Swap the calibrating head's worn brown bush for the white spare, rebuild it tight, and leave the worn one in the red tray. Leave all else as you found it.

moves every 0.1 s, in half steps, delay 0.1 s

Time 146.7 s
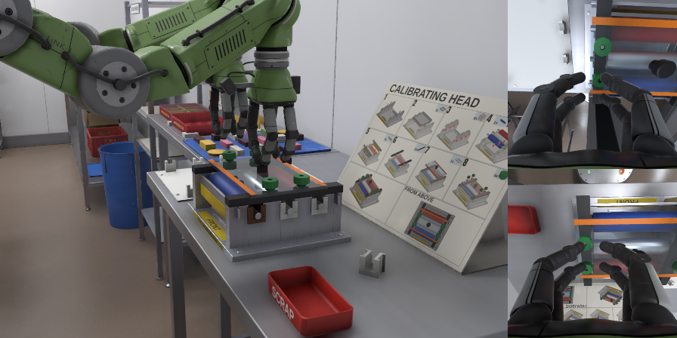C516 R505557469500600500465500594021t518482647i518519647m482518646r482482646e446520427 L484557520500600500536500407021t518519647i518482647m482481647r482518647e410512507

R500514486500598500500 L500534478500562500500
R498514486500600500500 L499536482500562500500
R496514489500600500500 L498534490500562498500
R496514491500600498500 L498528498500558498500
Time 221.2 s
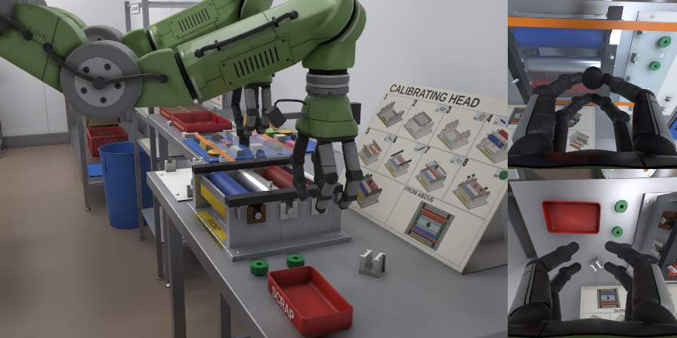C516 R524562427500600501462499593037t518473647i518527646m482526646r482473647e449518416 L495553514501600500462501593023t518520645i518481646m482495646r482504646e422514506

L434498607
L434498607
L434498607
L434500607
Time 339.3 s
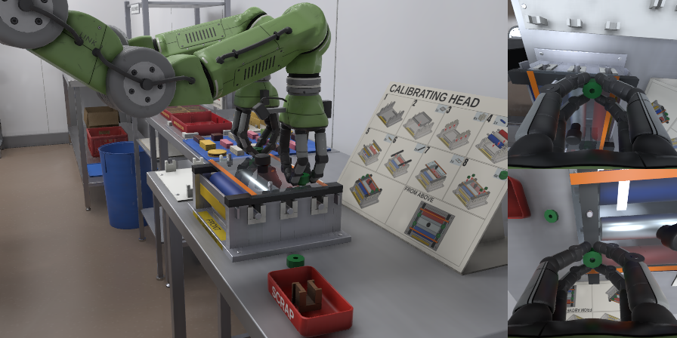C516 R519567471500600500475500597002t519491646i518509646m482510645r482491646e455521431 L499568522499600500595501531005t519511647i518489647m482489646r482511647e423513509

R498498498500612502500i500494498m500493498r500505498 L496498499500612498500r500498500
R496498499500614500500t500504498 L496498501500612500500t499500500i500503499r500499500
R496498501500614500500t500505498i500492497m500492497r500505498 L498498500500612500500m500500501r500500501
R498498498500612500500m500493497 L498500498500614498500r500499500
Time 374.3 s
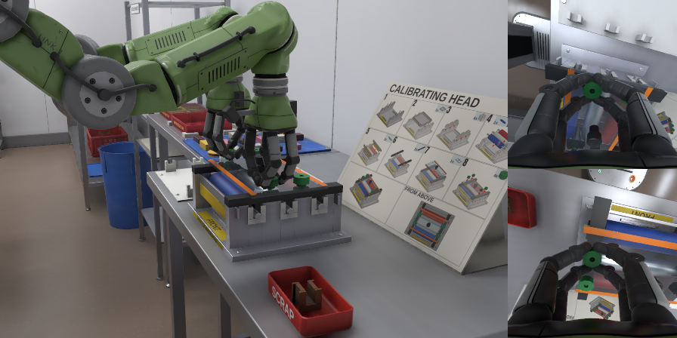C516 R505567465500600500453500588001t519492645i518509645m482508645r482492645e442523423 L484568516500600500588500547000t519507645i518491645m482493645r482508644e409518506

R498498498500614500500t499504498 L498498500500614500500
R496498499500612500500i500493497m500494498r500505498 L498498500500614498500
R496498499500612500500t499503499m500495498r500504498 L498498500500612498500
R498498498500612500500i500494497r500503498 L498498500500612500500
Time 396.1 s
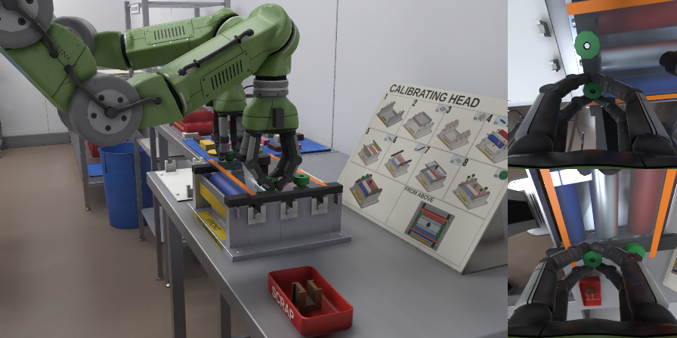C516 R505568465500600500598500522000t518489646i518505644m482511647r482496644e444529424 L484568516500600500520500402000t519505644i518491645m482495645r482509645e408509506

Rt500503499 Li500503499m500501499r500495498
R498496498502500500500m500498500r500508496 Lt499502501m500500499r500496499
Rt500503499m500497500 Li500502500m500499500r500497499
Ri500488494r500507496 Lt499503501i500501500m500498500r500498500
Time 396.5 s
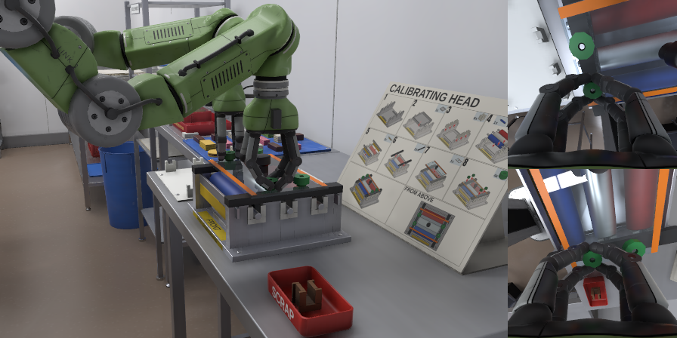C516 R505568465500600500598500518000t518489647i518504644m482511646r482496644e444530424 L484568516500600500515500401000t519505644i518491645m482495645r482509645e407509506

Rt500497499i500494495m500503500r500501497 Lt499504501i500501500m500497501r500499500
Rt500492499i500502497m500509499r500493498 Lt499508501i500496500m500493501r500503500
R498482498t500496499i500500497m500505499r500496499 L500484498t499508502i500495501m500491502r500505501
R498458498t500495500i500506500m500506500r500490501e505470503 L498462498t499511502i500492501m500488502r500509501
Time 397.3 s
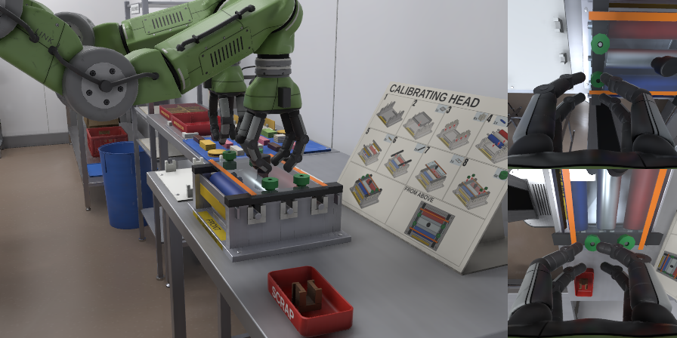C516 R507558461500600501588500548024t518477646i518517644m482522647r482479645e444520423 L483558520500600500545500411024t518520647i518481647m482480647r482520647e408508506

R543494419500396500500t500487500i500517501r500486501 L474496584500398502500t500516500i500484500m500485500r500516500
R544498415498398498500 L473498588500398502500i500489500r500511500
R537498422498400498500m500504500r500496500 L473500580500400500500
R528498438500406498500 L477498565502406500500
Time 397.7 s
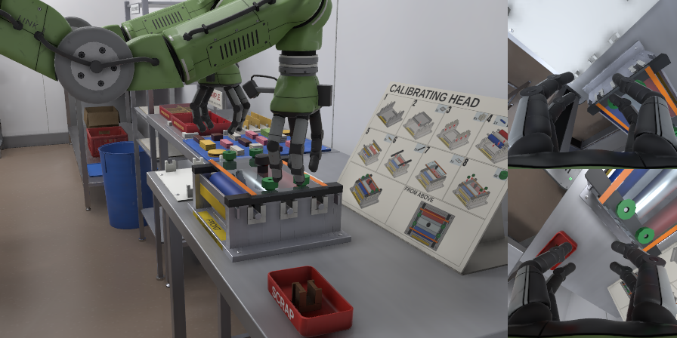C516 R516557444500600501529500596058t518462647i518537646m482537646r482463646e445514419 L478557539500600499595500470058t518537647i518464647m482464647r482537647e407510510

R519498456500426498500m500501500 L483498544502428502500
R508498476498458498500 L490498522502460502500m500499500
R503498491498484500500 L495498509502484500500
hold
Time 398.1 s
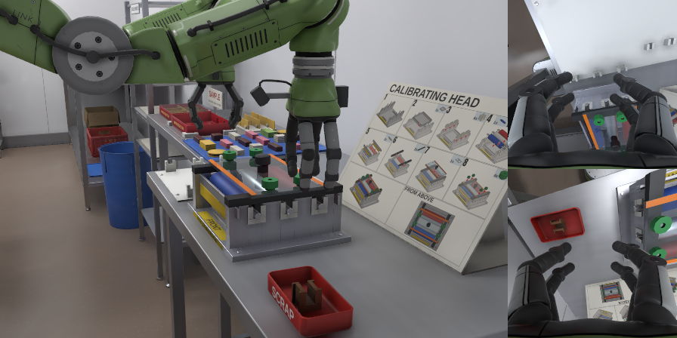C516 R520557436500600500483500599059t518462647i518537646m482538647r482462646e446511417 L475557547500600500599500514060t518538647i518463647m482463647r482538647e407512513

L498500498
R498500500500500498500 L498500498
hold
hold
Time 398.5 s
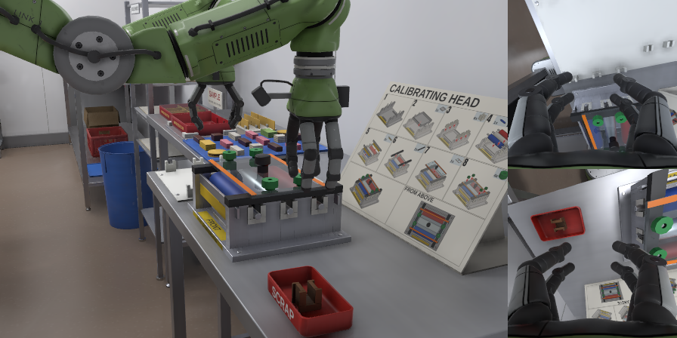C516 R520557436500600500482500598059t518462647i518537646m482538647r482462646e446511417 L475557547500600500599500515060t518538647i518463647m482462647r482538647e407512513

R498498498
hold
hold
hold
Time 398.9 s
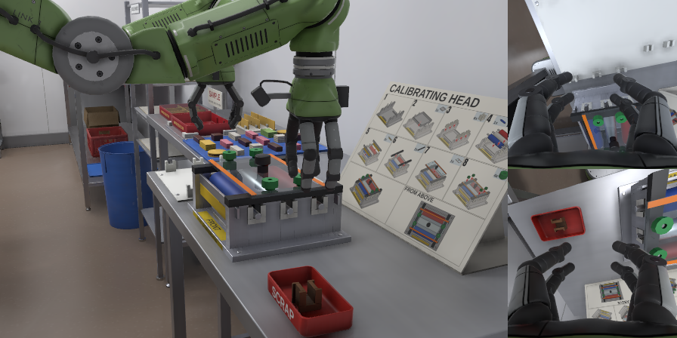C516 R520557436500600500482500598059t518462647i518537646m482538647r482462646e446511417 L475557547500600500599500515060t518538647i518463647m482462647r482538647e407512513

hold
hold
hold
hold
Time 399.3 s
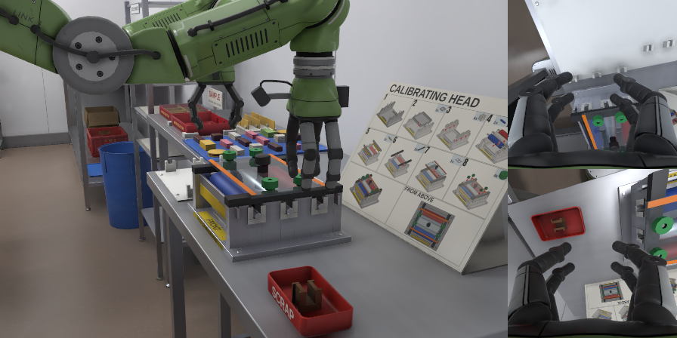C516 R520557436500600500482500598059t518462647i518537646m482538647r482462646e446511417 L475557547500600500599500515060t518538647i518463647m482462647r482538647e407512513

done
